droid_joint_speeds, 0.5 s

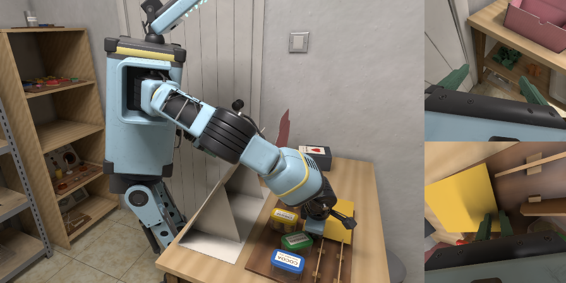R joints 92 64 -121 77 122 -35 30, 477 -454 829, 27 32 -91, -56 -71 -41, 19. L joints -32 18 -5 130 8 -30 1, 279 231 817, 79 -21 -58, -26 -97 0, 110. Torso joints 505. Base. Camera 65 -1059 1418, 14 91 -39, 99 -16 -3

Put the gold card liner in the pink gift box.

[0.05, 0.03, 0.00, 0.04, -0.03, -0.05, 0.03, 1.00, -0.01, 0.00, 0.00, 0.00, 0.00, 0.01, 0.00, 0.00, 0.001, 0.000, 0.000, -0.001]
